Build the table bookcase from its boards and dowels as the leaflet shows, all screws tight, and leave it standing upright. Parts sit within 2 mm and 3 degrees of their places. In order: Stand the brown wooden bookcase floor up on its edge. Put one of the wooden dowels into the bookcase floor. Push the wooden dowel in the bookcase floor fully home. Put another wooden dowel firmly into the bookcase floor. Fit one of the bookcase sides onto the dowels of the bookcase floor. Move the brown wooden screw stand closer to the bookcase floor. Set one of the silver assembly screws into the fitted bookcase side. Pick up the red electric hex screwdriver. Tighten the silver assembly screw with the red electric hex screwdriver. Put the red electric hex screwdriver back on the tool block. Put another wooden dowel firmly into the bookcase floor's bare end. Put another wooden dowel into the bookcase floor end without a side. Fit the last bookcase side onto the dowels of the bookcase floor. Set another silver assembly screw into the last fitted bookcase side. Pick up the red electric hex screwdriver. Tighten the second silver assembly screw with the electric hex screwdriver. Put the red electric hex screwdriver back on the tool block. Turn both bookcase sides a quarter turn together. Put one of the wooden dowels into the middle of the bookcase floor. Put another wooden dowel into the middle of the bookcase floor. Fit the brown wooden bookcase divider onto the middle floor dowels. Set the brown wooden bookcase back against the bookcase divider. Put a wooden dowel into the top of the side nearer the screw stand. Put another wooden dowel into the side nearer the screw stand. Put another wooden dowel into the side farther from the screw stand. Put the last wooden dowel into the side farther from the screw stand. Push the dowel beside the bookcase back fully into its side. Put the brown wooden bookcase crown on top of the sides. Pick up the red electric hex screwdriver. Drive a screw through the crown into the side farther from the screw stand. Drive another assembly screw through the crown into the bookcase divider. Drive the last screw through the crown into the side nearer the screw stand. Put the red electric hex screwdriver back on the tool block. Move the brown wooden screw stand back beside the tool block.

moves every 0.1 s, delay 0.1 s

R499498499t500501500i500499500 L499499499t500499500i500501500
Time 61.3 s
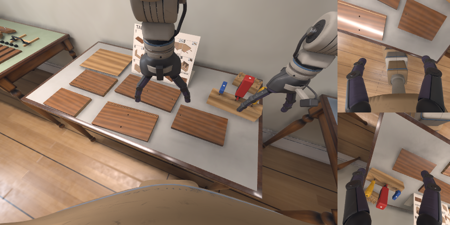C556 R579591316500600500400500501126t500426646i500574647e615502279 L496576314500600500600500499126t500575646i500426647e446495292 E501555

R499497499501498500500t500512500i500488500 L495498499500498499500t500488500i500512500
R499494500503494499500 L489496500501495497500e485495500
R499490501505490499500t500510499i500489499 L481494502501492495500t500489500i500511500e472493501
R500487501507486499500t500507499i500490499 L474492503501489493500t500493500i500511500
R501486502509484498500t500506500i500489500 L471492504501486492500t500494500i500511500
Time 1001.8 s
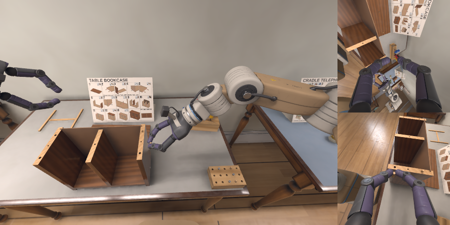C545 R483591310425565485481500598003t500491646i500510647e588547302 L419558327542574552500443582016t500516646i500484646e362527250 E500544

R479493496
R488503497
R496509498
R500509499
hold
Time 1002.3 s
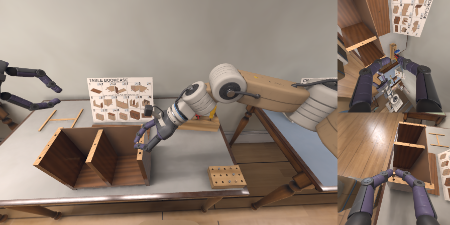C545 R476593309425564485481500598003t500491646i500510647e582548303 L419558327542574552500443582016t500516646i500484646e362527250 E500544

hold
hold
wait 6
R502498498
hold
hold
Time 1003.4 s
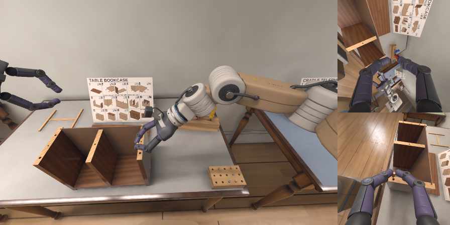C545 R476593309425564486481500598003t500491646i500510647e582548303 L419558327542574552500443582016t500516646i500484646e362527250 E500544

hold
R501504499501500500500
R501508498503500500500
R501509498504500500500
R502509498504500501500
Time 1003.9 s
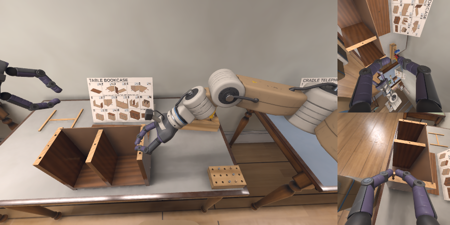C545 R476596309425565488481496598003t500491646i500510647e582550303 L419558327542574552500443582016t500516646i500484646e362527250 E500544

R502508498503500501500
R501507499
R501506499501500500500
R501504499
R501503498
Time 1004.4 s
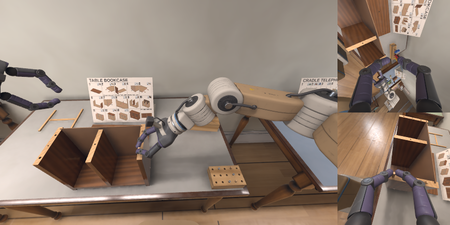C545 R476600309424565490481493598003t500491646i500510647e583553302 L419558327542574552500443582016t500516646i500484646e362527250 E500544

hold
R501500499
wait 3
R502499498t500508497i500488495
R502500498
R501501499
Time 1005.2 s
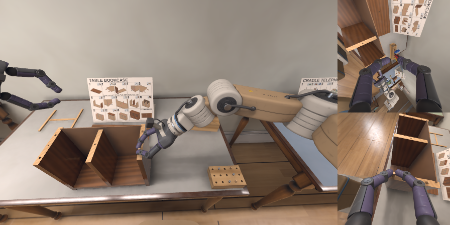C545 R476601309424565490481493598003t500491646i500510647e583553302 L419558327542574552500443582016t500516646i500484646e362527250 E500544

R501501499i500487495
R501501498
R502501498i500487494
R502501498
R501498499
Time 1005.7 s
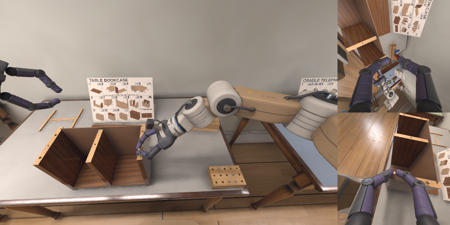C545 R476602309424565490481493598003t500492646i500511647e583554302 L419558327542574552500443582016t500516646i500484646e362527250 E500544

R502498499
hold
hold
hold
hold
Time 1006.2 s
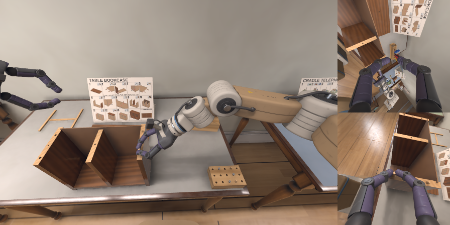C545 R476602309424565490481493598003t500491646i500510647e583554302 L419558327542574552500443582016t500516646i500484646e362527250 E500544

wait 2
Rt500506498i500490496
Rt500502499i500497499
Rt500499500i500501500
Rt500497500i500503500
Rt500495500i500505500
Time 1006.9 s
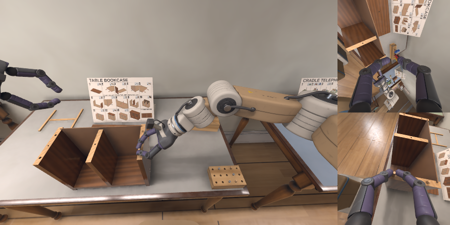C545 R476602309424565490481493598006t500490646i500512647e583554302 L419558327542574552500443582016t500516646i500484646e362527250 E500544

Rt500493499i500506499
Rt500495500i500503500
Ri500501500
R501498498
R501495498
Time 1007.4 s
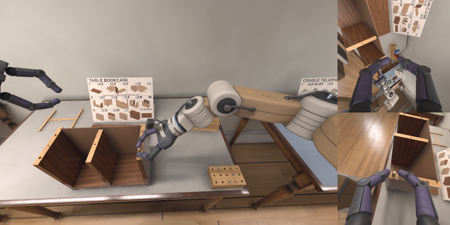C545 R476602309424565490481493598017t500483646i500517647e583554302 L419558327542574552500443582016t500516646i500484646e362527250 E500544

R501492499
R501491498500500502500
R502492498499500504500
R502494497498500507500
R503497497497499509500
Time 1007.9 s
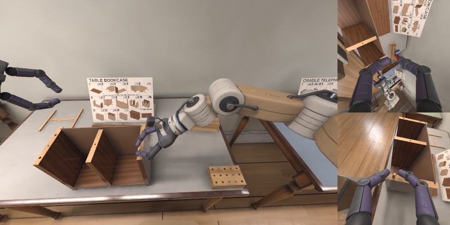C545 R476598309422562489481494598017t500483646i500517647e585555302 L419558327542574552500443582016t500516646i500484646e362527250 E500544

R503498496497499510500
R503499496497500512500
R502499495496500514500
R502499495495499515500
R503499495495499515500
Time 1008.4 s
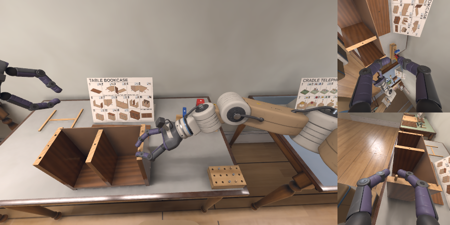C545 R477598307411543485481496598017t500483646i500517647e592566297 L419558327542574552500443582016t500516646i500484646e362527250 E500544

R503498496496500514500
R503499496497500512500
R502499496497499511500
R502499496497499509500
R502499497497500508500
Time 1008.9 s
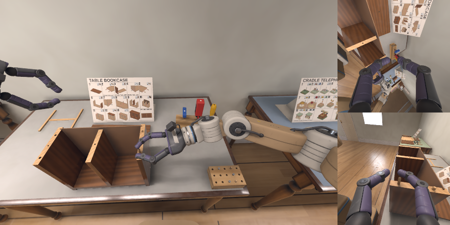C545 R477597306404521481481499598017t500483646i500517647e595576291 L419558327542574552500443582016t500516646i500484646e362527250 E500544

R502500497498500507500
R502502497499500505500
R501504498
R501504498
R501502499
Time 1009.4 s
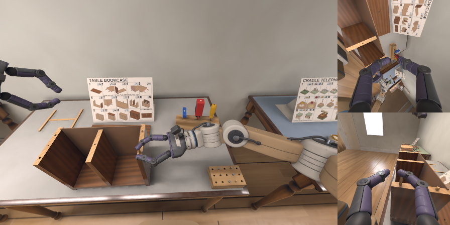C545 R477599305403512481481500598017t500483646i500517647e595579289 L419558327542574552500443582016t500516646i500484646e362527250 E500544

R501500499
hold
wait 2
R501500499
R501502499
R501504499
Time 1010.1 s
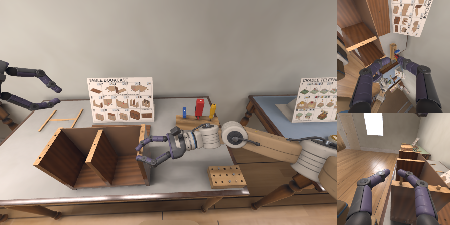C545 R477599305403513481481500598017t500483646i500517647e595580288 L419558327542574552500443582016t500516646i500484646e362527250 E500544

R501504499
R501505499
R501506498
R501507498499500500500
R501508499
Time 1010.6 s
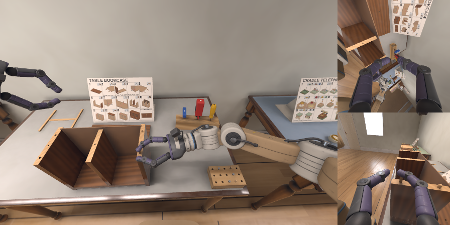C545 R477601305402512481481499598016t500483646i500515646e594581288 L419558327542574552500443582016t500516646i500484646e362527250 E500544

R501509499
R501510498
R501512498i500503501e498500501
R501513498
R501514498i500504501
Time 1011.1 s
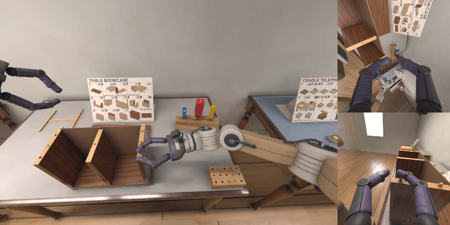C544 R477603306402510481481498598015t500483646i500514646e593581289 L419558328542574552500443582016t500516646i500484646e361527251 E500544

R501515498
R501516498i500505502
R501517498
R501518498i500506503
R501519498i500507503
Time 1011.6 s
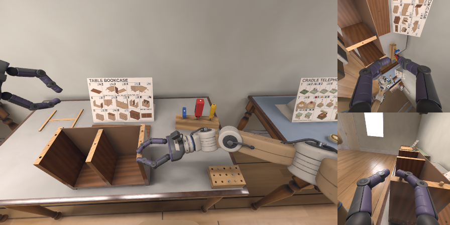C544 R477604306402509481481497598014t500483646i500514645e592582289 L419558328542574552500443582016t500516646i500484646e361527251 E500544

R501519498
R500499500500500500500i500508503
hold
R499499500i500508503
hold
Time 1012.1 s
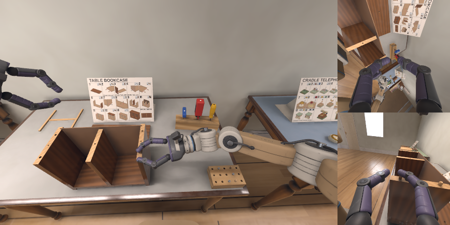C545 R477604306402509481481496598020t500483646i500519648e593582288 L419559328542574552500443582016t500516646i500484646e362527250 E500544

Ri500501500
Ri500498499
Ri500496499
R502494499i500495498
R503489499i500494498
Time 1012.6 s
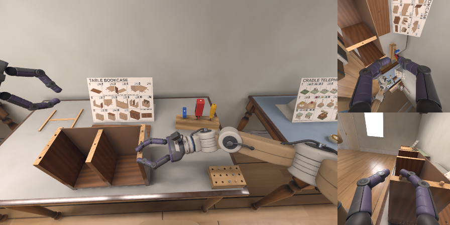C545 R477604305402509481481497598023t500483646i500522649e593582288 L419558327542574552500443582016t500516646i500484646e362527250 E500544

R507484498i500495498
R512481497500501499500
R523486493499504498500
R533495489498506497500
R543501486498508497500e542494476
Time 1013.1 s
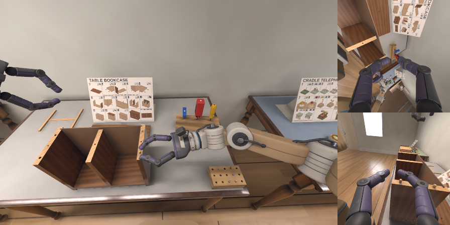C545 R484598304402512485485498599017t500483646i500516646e605579284 L419558327542574552500443582016t500516646i500484646e362527250 E500544

R549503483498509496500
R551504482498509496500
R551504482498509496500
R551504482497509495500
R552504482497509495500
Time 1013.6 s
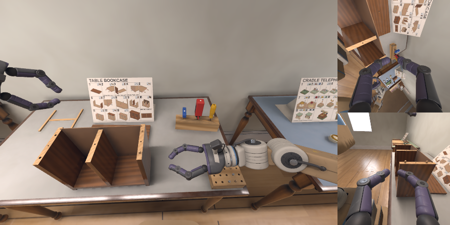C545 R510600296402520502503502600017t500483646i500516646e629571264 L419558327542574552500443582016t500516646i500484646e361527250 E500544

R552505483498509496500
R553505482498510496500
R552504482497510495500
R551504482497509495500
R551505483498509495500
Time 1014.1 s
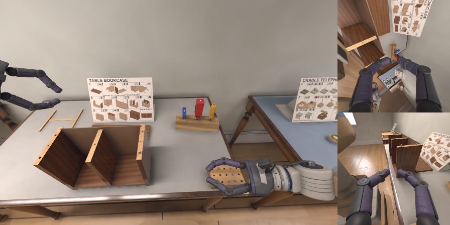C544 R538603288406530519521506597017t500483646i500516646e642551240 L419558328542574552500443582016t500516646i500484646e361527251 E500544

R550505483498509496500
R550504483498510496500
R551504483498510495500e497461473
R551505482498510495500
R551505483498510495500
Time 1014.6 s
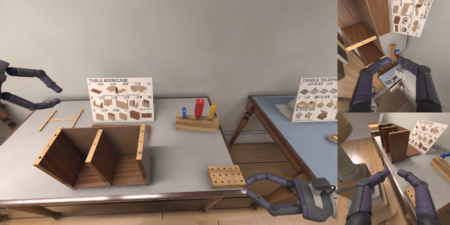C544 R565606280414539534539507592017t500483646i500516646e642528225 L418558328542574552500443582016t500516646i500484646e361527251 E500544

R550505483497509495500
R550505483497509495500
R551505483498510495500
R551504483498510495500
R551504483498510495500
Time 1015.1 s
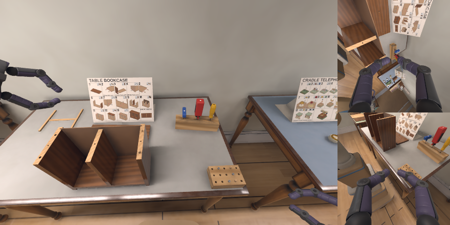C544 R593609271426549546556507583017t500483646i500516646e639517218 L419558328542574552500443582016t500516646i500484646e361527251 E500544

R551504483498510495500
R550505483498510495500
R549505483498510495500
R550505483497511495500
R549504483497510495500
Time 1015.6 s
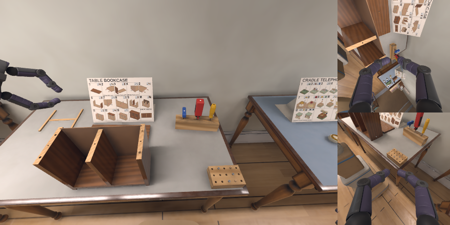C544 R621612263440557556570504571017t500483646i500516646e637518212 L418558328542574552500443582016t500516646i500484646e361527251 E500544

R547504484498510495500
R545504485498509495500
R536503488498508496500
R525502491499506497500
R513500495
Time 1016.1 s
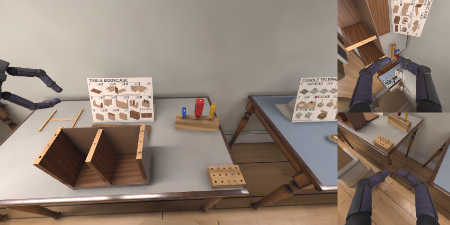C544 R644615256454563562581501559017t500483646i500516646e636523206 L418558328542574552500443582016t500516646i500484646e361527251 E500544

R504499498500501498500
hold
hold
hold
hold
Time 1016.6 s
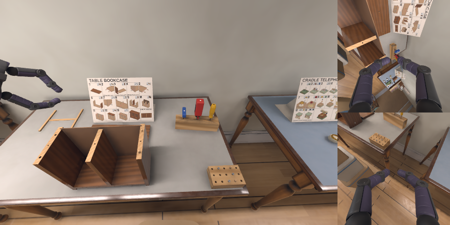C544 R646615255456564563582500557017t500483646i500516646e636523205 L418558328542574552500443582016t500516646i500484646e361527251 E500544

hold
R498499499
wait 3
B499501502
B497503510
B494508522
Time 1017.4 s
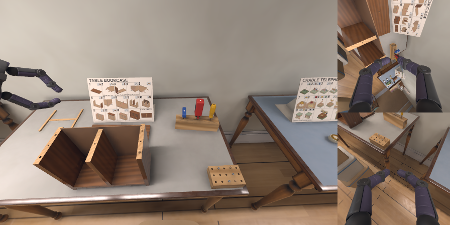C544 R646615255456564563582500557017t500483646i500516646e636523206 L418558328542574552500443582016t500516646i500484646e360527250 E500544

B491513535
B488516547
B485519557
B482523566
B480525571
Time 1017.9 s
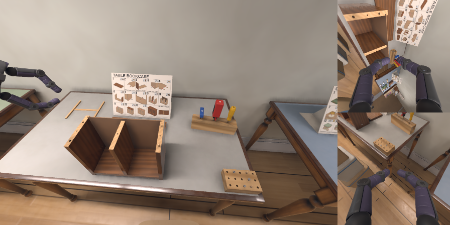C544 R646615255456564563582500557017t500483646i500516646e635523207 L418558328542574552500443582016t500516646i500484646e359527246 E500544

B479526576
B478526578
B479525575
B480525573
B482523566
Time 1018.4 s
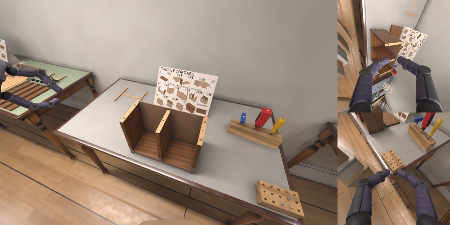C544 R646615255456564563582500557017t500483646i500516646e635523208 L418558328542574552500443582016t500516646i500484646e359527246 E500544

B485519555
B488516546
B491512534
B495507520
hold
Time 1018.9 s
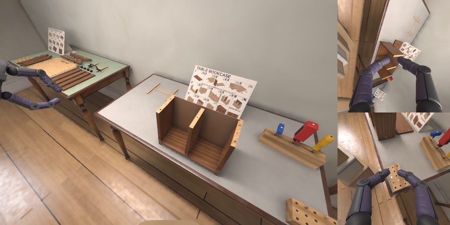C544 R646615255456564563582500557017t500483646i500516646e637523206 L419558328542574552500443582016t500516646i500484646e361527251 E500544

hold
hold
hold
hold
hold
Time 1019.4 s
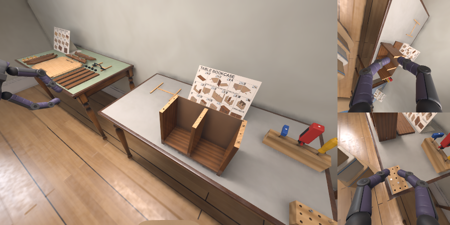C544 R646615255456564563582500557017t500483646i500516646e636523205 L418558328542574552500443582016t500516646i500484646e361527251 E500544

R499501499e499503497 L499502499e500505502
R500507499e497509492 L499508499e500514504
R500514499e496517489 L499515499e500523506
R499521499e496523490 L499522499e500528505
R499524499e497526492 L500525499e500529504
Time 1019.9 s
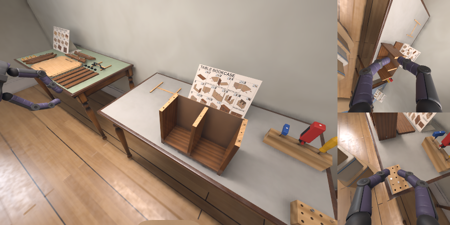C544 R646616255456564563582500557017t500483646i500516646e635526201 L418559328542574552500443582016t500516646i500484646e361531253 E500544

R499523499e497525493 L500523499e500528504
R500519499e497521495 L499518499e500524504
R500518499e498521496 L499518499e500523503
R499518499e498521496 L499519499e501523504
R499516499e498519497 L500516499e501521504
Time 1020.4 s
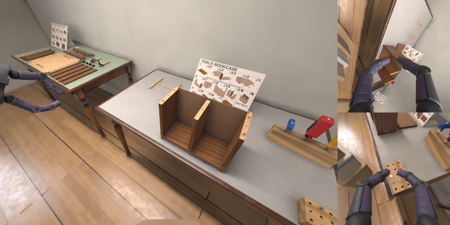C544 R646617255456564563582500557017t500483646i500516646e634527198 L418560328542574552500443582016t500516646i500484646e361534254 E500544

R500517499e498521497 L500518499e501523504
R500519499e497524495 L499520499e501525503
R499518500e497524494 L499518499e501523503
R499513500e496521494 L499513498e501518503
R500506499e497513495 Le501510502
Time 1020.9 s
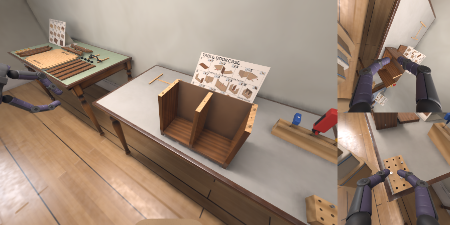C544 R646616254456564563582500557017t500483646i500516646e632528195 L418559327542574552500443582016t500516646i500484646e362535255 E500544

Re498507496
hold
hold
hold
E495500
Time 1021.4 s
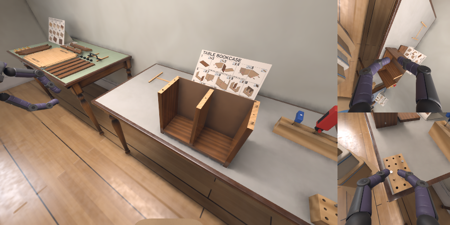C544 R646615254456564563582500557017t500483646i500516646e631528193 L418558327542574552500443582016t500516646i500484646e362533256 E500544

E474500
E442500
E409500
E388500
E384500
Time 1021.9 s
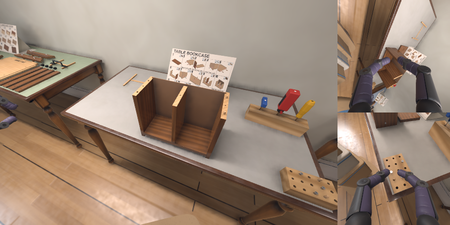C544 R631615298439564546560500580017t500483646i500516646e636528236 L392558296524574562474443578016t500516646i500484646e361533211 E482544

E397500
E427500
hold
hold
hold
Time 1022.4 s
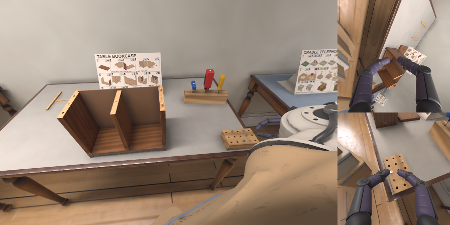C544 R597615341426564520526500597017t500483646i500516646e624528286 L376558252499574567447443563016t500516646i500484646e377533161 E460544

hold
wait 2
R500500499
R499507501
R499515502500499500500
R499520502
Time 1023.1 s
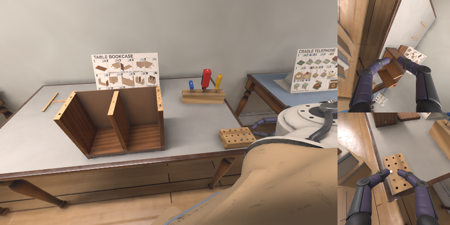C544 R596618343426564519525500597017t500483646i500516646e624531288 L375558251499574567447443563016t500516646i500484646e378533160 E460544

R500520501
R500516500
R500511499
hold
R500500499
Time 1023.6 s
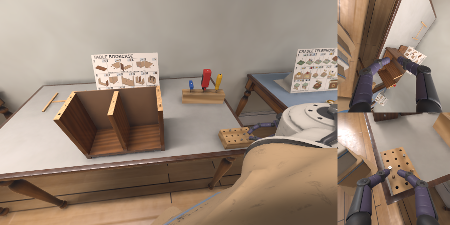C544 R596626343426564519525500597017t500483646i500516646e624537291 L375558251499574567447443563016t500516646i500484646e378533160 E460544

hold
hold
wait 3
R501503499
R501507499
R501508499
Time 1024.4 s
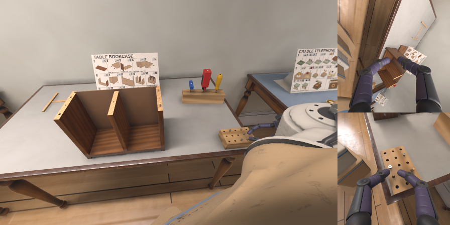C544 R596628343426564519525500597017t500483646i500516646e624538291 L375558251499574567447443563016t500516646i500484646e378533160 E460544

R501508499
R501507499
R500506499
R500504498
R500502499
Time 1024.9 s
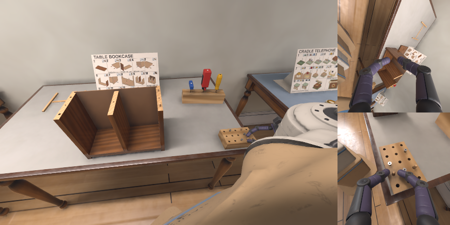C544 R596632343426564519525500597017t500483646i500516646e624541292 L375558251499574567447443563016t500516646i500484646e378533160 E460544

hold
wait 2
Rt500506500i500496500
hold
Rt500506500i500496500
Rt500506500i500495500
